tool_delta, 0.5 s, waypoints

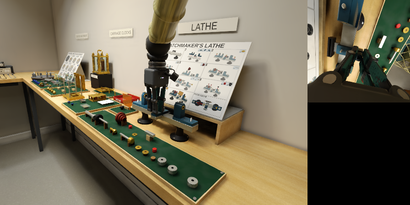R 13 211 641, 0 100 0, -74 0 -67, 16. Base. Camera 305, 1 29 96, 100 -3 0

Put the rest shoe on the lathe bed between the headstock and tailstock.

R499500500500500500516
